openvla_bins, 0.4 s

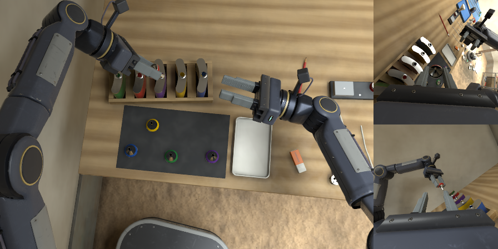R 89 -83 858, -96 -28 -4, 18 -71 68, 40. L -81 -127 887, 69 31 65, 42 55 -72, 35. Camera 1030, 0 -20 -98

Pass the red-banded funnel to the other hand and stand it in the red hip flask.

128 128 128 128 128 128 92 113 125 142 141 71 138 62
